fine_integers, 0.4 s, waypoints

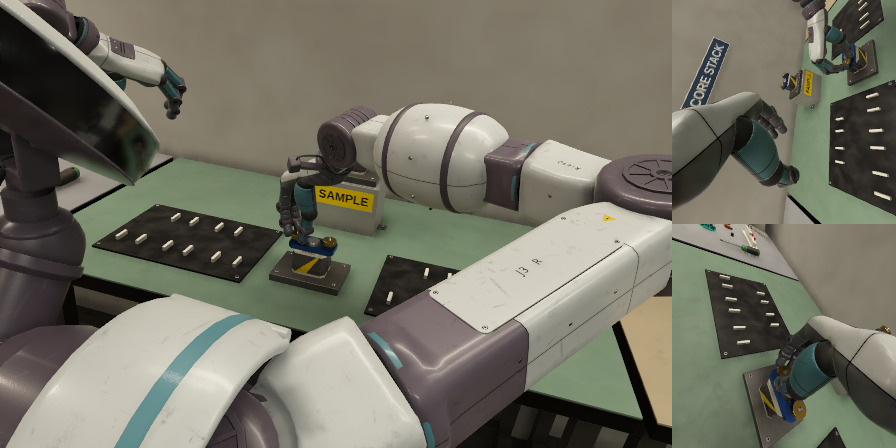R 723 -11 956, 0 0 -100, 64 77 0, 16, tips 21 41 153, 34 76 154, 9 79 154. L 685 297 1144, 50 27 -82, -65 75 -15, 68, tips 22 -14 154, 30 -102 155, 6 -102 155. Base. Camera -98 -341 1412, 86 27 -44, 34 -94 9
72253,-1051,95576,-10742,-29493,50,1630,2142,4069,15261,3384,7585,15405,897,7892,15422,68513,29749,114413,-9442,23568,942,6761,2182,-1405,15350,2984,-10204,15495,596,-10209,15474,0,0,0

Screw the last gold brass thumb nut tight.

72274,-988,95671,-17545,-26112,152,130,2341,6134,14560,3194,6560,15053,830,6745,14974,68477,29788,114430,-9443,23565,939,6802,2181,-1418,15352,2981,-10225,15496,601,-10282,15472,-9,-1,3
